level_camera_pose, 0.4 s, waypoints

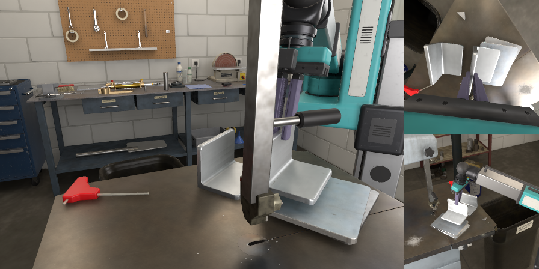R 156 179 536, -13 98 -16, 82 1 -58, 11. Camera 1311, 0 32 95, 100 1 0
R539545384487598484582501442011

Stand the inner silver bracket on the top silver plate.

R546545379488598483581500441000
